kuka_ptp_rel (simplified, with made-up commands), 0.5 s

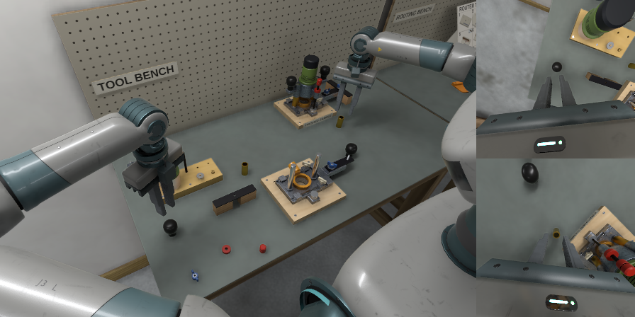R joints 93 58 -97 81 -88 86 -96, 653 -482 81, 0 0 -100, 87 49 0, 37. L joints 105 50 -101 122 99 -86 -83, 509 246 147, 0 1 -100, 45 -89 -1, 20. Torso joints 688. Base. Camera 38 309 761, 61 -34 -71, -49 -87 0

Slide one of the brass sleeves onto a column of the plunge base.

R: PTP_REL {A1 -3.01, A2 -0.11, A3 -0.29, A4 0.26, A5 -1.18, A6 -3.48, A7 -0.02}
